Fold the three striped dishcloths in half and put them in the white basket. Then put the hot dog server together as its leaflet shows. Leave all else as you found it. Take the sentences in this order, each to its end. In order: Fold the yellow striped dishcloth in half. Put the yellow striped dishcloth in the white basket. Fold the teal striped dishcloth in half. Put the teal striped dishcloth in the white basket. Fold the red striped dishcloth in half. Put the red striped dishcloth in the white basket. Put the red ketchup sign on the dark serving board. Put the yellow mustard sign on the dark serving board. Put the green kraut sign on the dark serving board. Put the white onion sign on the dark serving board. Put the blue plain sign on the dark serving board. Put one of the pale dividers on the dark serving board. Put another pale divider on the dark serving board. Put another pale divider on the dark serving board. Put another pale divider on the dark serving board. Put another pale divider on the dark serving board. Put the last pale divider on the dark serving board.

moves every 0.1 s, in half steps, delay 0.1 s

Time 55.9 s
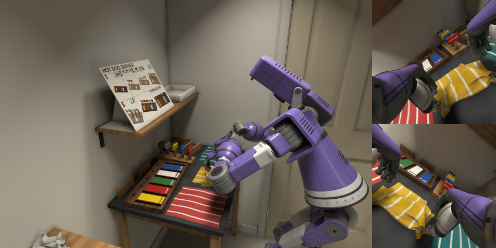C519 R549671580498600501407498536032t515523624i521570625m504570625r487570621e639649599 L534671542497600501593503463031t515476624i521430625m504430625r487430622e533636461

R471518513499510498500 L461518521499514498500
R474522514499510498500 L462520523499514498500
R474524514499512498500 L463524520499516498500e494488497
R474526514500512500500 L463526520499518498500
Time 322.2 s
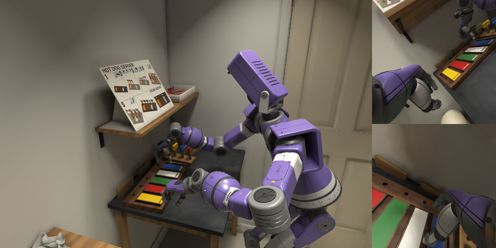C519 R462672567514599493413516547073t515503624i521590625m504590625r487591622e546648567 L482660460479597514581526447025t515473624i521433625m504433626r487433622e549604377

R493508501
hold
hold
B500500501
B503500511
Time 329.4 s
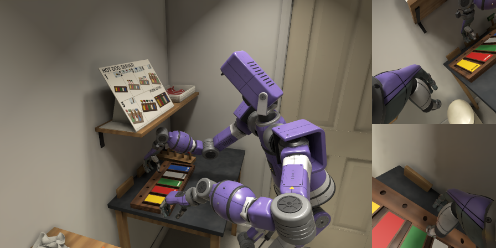C519 R452672548520597490408522532048t515522624i521585626m504585625r488579622e533649559 L482660441477597511588526460025t515473624i521433625m504433626r487433622e562604369

R554478550496502518500t500501501i500493500m500492500r500494500
R559480556496502518500t500500501i500490500m500488500r500494499
R558482554495502516500t500502500i500488500m500488500r500496499
R556484553494502515500t500502500i500499500m500499500r499500500
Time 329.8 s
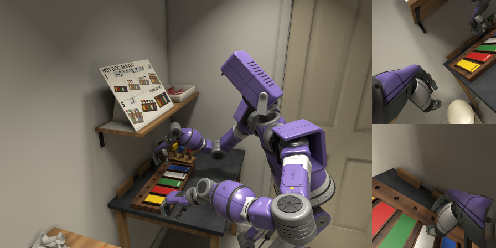C519 R464667559506599486406510533034t515524624i521574625m504572625r488571621e547655568 L482660441477597511588526460025t515473624i521433625m504433626r487433622e562604369

R553484551493502510500t501511498i500497499m500500499r500499500
R547484547495504506500t500501500i500496500m500497500r500499500
R545486544495504506500t500503499i500494499m500496499r500498500
R547486543495504506500t499495501i500500501m500499500
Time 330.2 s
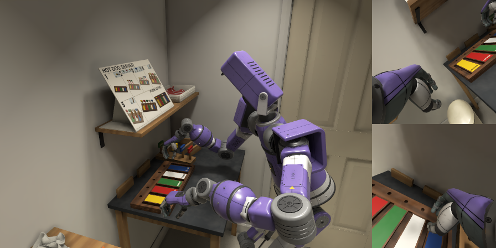C519 R474664569498598482407505535026t516529624i521569625m504570625r488570621e560658574 L482660441477597511588526460025t515473624i521433625m504433626r487433622e562604369

R549484546493504508500t500499500i499500500m500500501
R546486545493504508500t500506499i500496499m500498500
R546488545494506505500t500500501i500498500m500501500
R547490547495506504500t500496501m500499500
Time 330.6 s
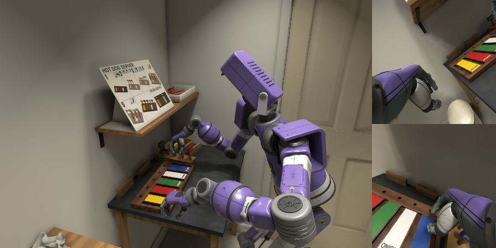C519 R485661579492597477408501538023t515531624i521567625m504569625r487569622e570659577 L482660441477597511588526460025t515473624i521433625m504433626r487433622e562604369

R545492547495504504500
R544496549492504503500t500497500
R544498549492504503500
R541500549494504502500
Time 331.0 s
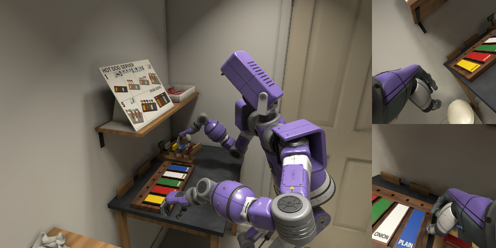C519 R494659589488595473409500541029t515525624i521568625m504569625r487569622e579660578 L482660441477597511588526460025t515473624i521433625m504433626r487433622e562604369

R541500549496504501500
R539502549497502502500
R534502542497502502500
R524500532
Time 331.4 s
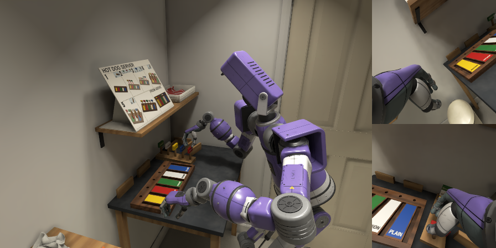C519 R502659599486594470410500543029t515525624i521568625m504568625r487569622e585659579 L482660441477597511588526460025t515473624i521433625m504433626r487433622e562604369

R517502522
R511502514499500498500
hold
hold
